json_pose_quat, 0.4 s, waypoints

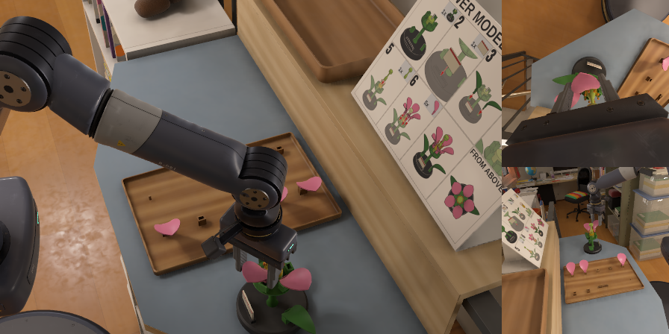R 563 -180 184, -1 1 -100, -74 67 1, 49. Base. Camera 459 -800 1098, 10 68 -73, 99 -15 0
{"arm": {"position": [0.563, -0.180, 0.184], "rotation": [0.003, 0.408, -0.913, -0.005], "gripper": 0.049}, "base": [0.000, 0.000, 0.000]}

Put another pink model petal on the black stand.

{"arm": {"position": [0.563, -0.180, 0.175], "rotation": [0.006, 0.408, -0.913, -0.002], "gripper": 0.039}}
